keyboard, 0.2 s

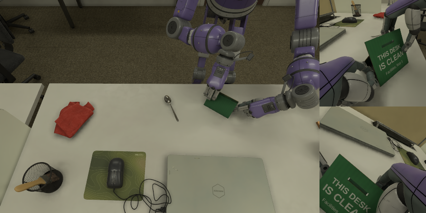R 229 666 463, 0 100 0, -48 0 -88, 28, tips 15 23 125, 21 66 125, 4 66 125, -12 61 122. L 367 711 424, -21 86 47, 89 -4 46, 0, tips 33 -77 95, 28 -108 122, 6 -40 64, -10 -38 59. Base. Camera 718, -1 86 52, 100 1 0

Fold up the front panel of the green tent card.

R> x2 L> f2 s2 k1 index 0 -1 -1
